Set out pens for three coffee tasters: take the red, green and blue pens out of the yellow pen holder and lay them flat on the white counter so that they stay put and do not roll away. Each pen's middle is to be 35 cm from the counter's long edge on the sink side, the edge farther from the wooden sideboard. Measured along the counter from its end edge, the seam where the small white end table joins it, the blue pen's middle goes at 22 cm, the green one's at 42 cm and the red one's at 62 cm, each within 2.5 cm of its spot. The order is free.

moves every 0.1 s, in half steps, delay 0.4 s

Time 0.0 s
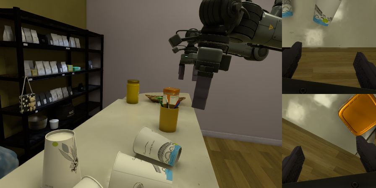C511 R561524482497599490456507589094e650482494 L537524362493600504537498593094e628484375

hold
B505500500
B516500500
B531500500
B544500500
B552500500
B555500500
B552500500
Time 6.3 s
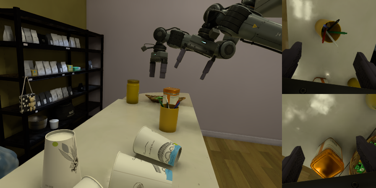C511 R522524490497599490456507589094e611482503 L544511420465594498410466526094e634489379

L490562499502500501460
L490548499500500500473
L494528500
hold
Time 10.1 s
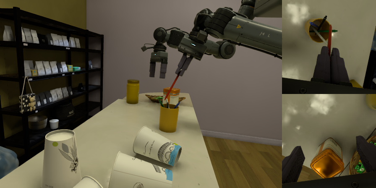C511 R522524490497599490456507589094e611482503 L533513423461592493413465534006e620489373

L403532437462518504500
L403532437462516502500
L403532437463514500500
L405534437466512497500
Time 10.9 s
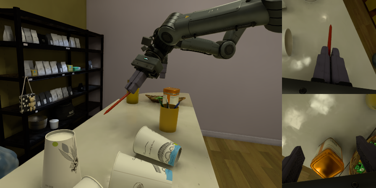C511 R522524490497599490456507589094e611482503 L487527394448575459428488569006e574466352

L471522486
L488516497
L499506504500500500500
hold
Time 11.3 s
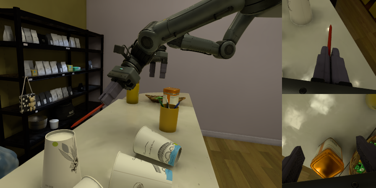C511 R522524490497599491456507589094e611482503 L470534382448570451431500572006e561456359

hold
hold
hold
L501502502
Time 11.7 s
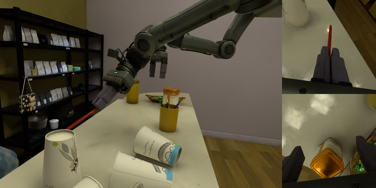C511 R522524490497599490456507589094e611482503 L467537381448569451431500573006e559455362

hold
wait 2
L502514501
L501532502
L505550505
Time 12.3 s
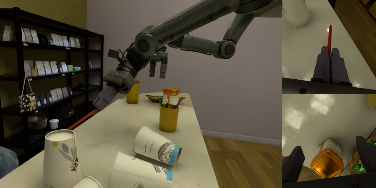C511 R522524490497599490456507589094e611482503 L468537382448570451431500573006e559456362

L508558508
L513558512
L515554514
L513546514
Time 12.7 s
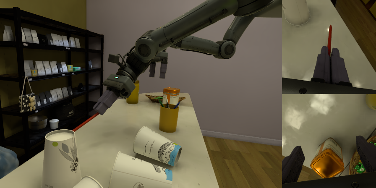C511 R522524490497599490456507589094e611482503 L468542382448570451431500572006e559456364

L511538511
L512536509
L511536507
L507532506
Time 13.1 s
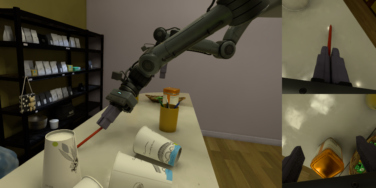C511 R522524490497599490456507589094e611482503 L470555384448569450431500573006e559460373

L505526505501500498517
L503514503
L502506501
hold
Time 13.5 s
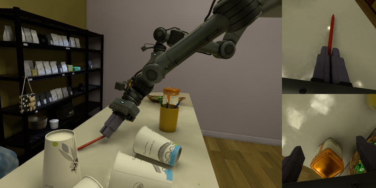C511 R522524490497599490456507589094e611482503 L472562386447569450431500573007e561463381

hold
hold
hold
hold
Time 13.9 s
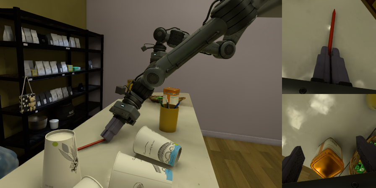C511 R522524490497599490456507589094e611482503 L473565387448569450431500573012e561465387

hold
hold
L498498499
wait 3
L502484501
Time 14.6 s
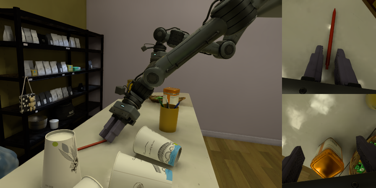C511 R522524490497599490456507589094e611482503 L473565386448570450431500573024e561465387

L506466502502500501500
L517446505505496503500
L533436515510492509500
L548436523526480519500
L555442525542468528500
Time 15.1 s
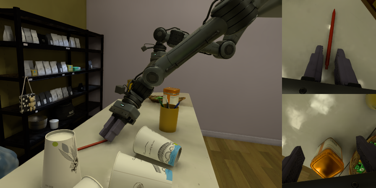C511 R522524490497599490456507589094e611482503 L473563387448570451431500573024e561464384

L555450525553462533500
L551460526558460532500
L547468527559458528500
L545472527561456527500
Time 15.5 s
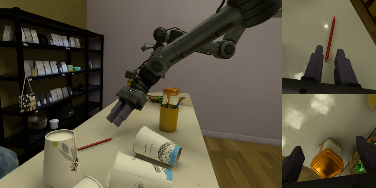C511 R522524490497599490456507589094e611482503 L480550390446570454426487566024e564462363

L545476525562454525500
L543478524563454521500
L543478526564454515500
L545478527563454513500
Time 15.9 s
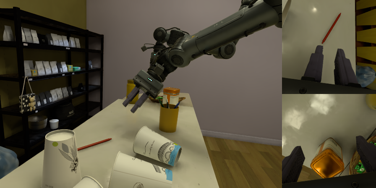C511 R522524490497599490456507589094e611482503 L491540396441574468420448528024e576464348

L545480527561454510500
L547480527562454507500
L548480528562452502500
L552480531561452498500e585534521
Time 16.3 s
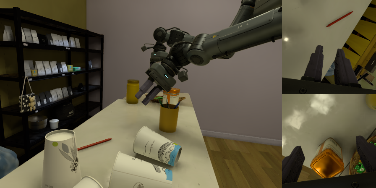C511 R522524490497599490456507589094e611482503 L501534401438576483429436470024e589469342

L557482534559454495500
L563484536557454495500
L566490541547462494500
L559500541533472494500
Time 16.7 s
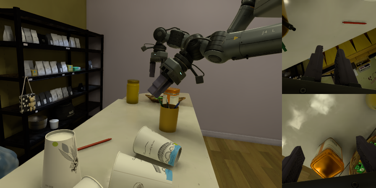C511 R522524490497599490456507589094e611482503 L512530407438578497453460422024e606476343

L533514532520484495500
L509524519509494498500
L500518508502498501500
hold
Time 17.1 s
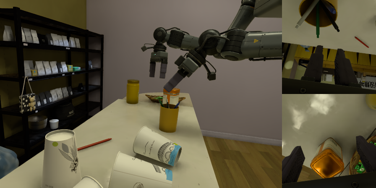C511 R522524490497599490456507589094e611482503 L526526416440579510483500401024e626481349

hold
hold
L489506503499498498500
L478514506497494497500
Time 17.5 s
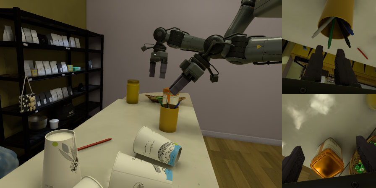C511 R522524490497599490456507589094e611482503 L530530420440579513491510401024e629483352

L471522509493488496500
L467528506491482494500
L468530502493486496500
L475530501497494497500
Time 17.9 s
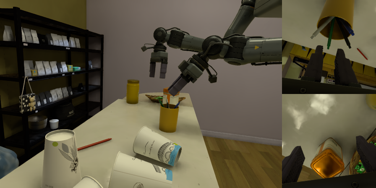C511 R522524490497599490456507589094e611482503 L528531421441580511492509401024e628483353

L483526502499498498500
L487518501
L492510500
hold
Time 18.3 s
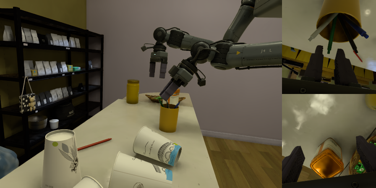C511 R522524490497599490456507589094e611482503 L521537422443582501503503400024e617486359

hold
L500498500500500500476
hold
hold
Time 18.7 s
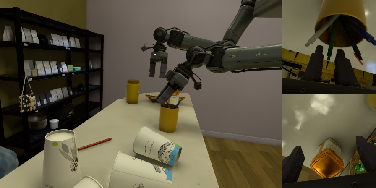C511 R522524490497599490456507589094e611482503 L519541422443582501503503400024e616487363

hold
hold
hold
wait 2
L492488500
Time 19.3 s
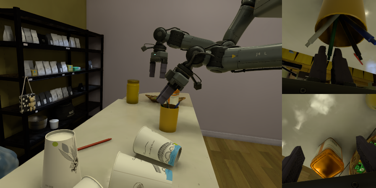C511 R522524490497599490456507589094e611482503 L519540422443582501503503400008e616487363

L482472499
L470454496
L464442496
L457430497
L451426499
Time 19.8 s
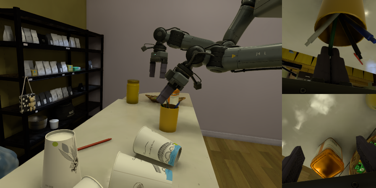C511 R522524490497599490456507589094e611482503 L518539422443582501503503400007e616487363

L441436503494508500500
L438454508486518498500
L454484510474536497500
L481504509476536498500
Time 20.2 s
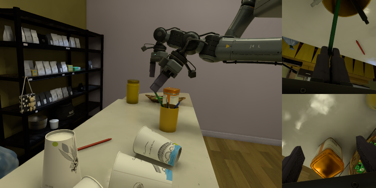C511 R522524490497599490456507589094e611482503 L510527421443582501503503400008e611487365

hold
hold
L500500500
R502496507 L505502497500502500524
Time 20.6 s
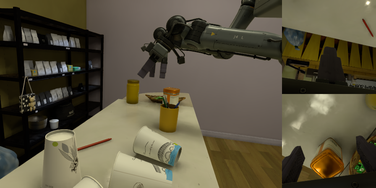C511 R521524490497599490456507589094e611482503 L498517423444583500487492401000e601486371

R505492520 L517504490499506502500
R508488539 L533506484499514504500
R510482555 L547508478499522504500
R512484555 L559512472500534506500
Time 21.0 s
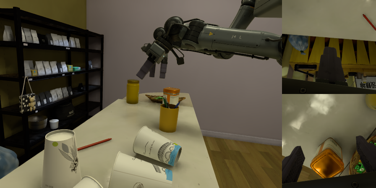C511 R522524490497599490456507589094e611482503 L498518423445583500481487403000e601486371

R511490544 L569512469501544513500
R507496529 L576514465502552515500e622500523
L576516463502556517500e594488498
R499500502 L580518464502556517500
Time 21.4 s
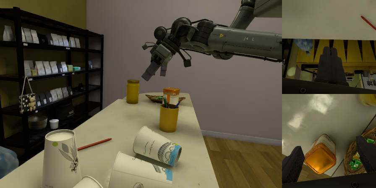C511 R523521498497599490456507589094e612483506 L505519420444582505471486405007e611488369

L584518467504554516500
L577518469507548514500
L565518474505538512500
L550518483504526507500
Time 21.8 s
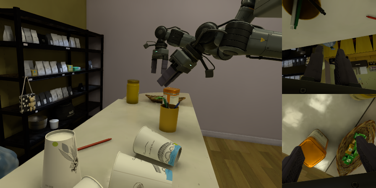C511 R525520505497599490456507589094e613483509 L521522412441576529439482423024e637488372

L534518490503516505500
L516514496501508502500
L504506499
hold
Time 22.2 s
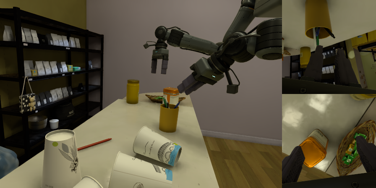C511 R525520505497599490456507589094e613483509 L538526405447568551418475448024e649481358

hold
hold
L500500500
L497506503
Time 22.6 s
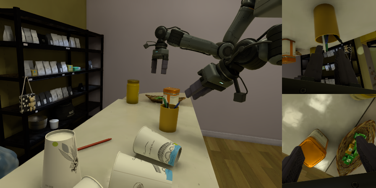C511 R525520505497599490456507589094e613483509 L543528404450566556415474454024e651478355

L493516511e493510517
L487530519
L480542528
L475544531
L478538529
L482528522
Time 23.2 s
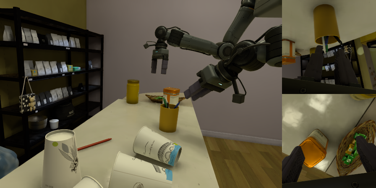C511 R525520505497599490456507589094e613483509 L542530405450566556415474454024e651479357

L485520517
L491514510
hold
L500500500
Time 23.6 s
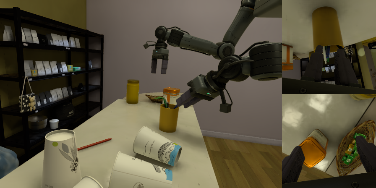C511 R525520505497599490456507589094e613483509 L537539411450566556415475454024e646483362

L500500500500500500476
hold
hold
hold
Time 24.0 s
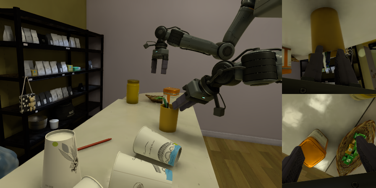C511 R525520505497599490456507589094e613483509 L535542413450566556415474454024e643484364

hold
hold
hold
hold
L507486496
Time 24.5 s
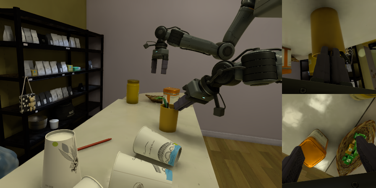C511 R525520505497599490456507589094e613483509 L535542413450566556415474454007e643484364

L513470489
L521456483
L528444481
L535432476e537480477
L538422475e536476474
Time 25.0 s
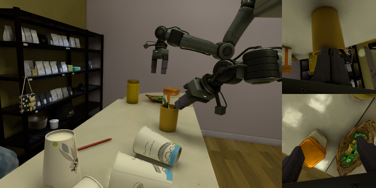C511 R525520505497599490456507589094e613483509 L536540413450566556415474454007e644484363

L532410480499502502500
L521406493497504503500
L487432532489512511500
L453466568479522523500
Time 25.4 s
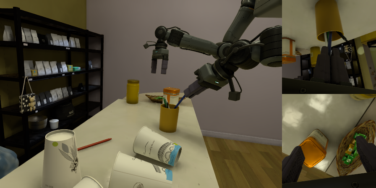C511 R525520505497599490456507589094e613483509 L543527408450566555415474454007e651480359

L437492580471530531500
L438508575462534535500
L445516566457538538500
L448518561456542540500
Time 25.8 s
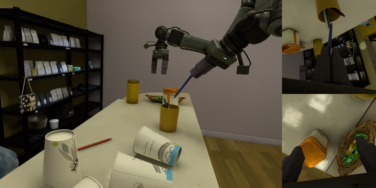C511 R525520505497599490456507589094e613483509 L543510411449567554414465462007e651477352

L452518555454542539500
L454520554452542539500
L455522552451544536500
L456522548451544536500
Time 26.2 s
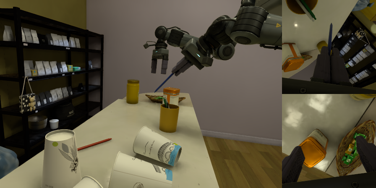C511 R525520505497599491456507589094e613483509 L530512427445567549422437500007e637484359

L456522548449542534500
L458524549449542534500e415492502
L457524551450544532500e412488510
L457526553449544530500e408484519
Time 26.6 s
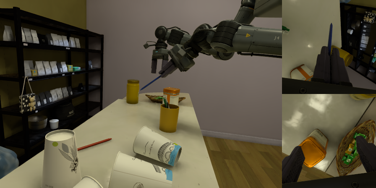C511 R525520505497599490456507589094e613483509 L520516439441568544451427548007e623486359

L452528553447544527500e405480528
L451530557450542526500e408478541
L448532563452540524500e413476555
L445536566455536521500e422476568
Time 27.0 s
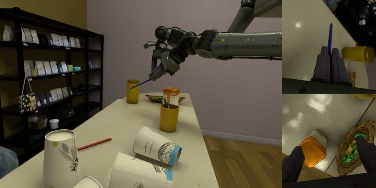C511 R525520505497599490456507589094e613483509 L510521450437569537490446584007e604484359

L450536563467528514500
L458534555479518509500
L471530540488510505500
L481522526
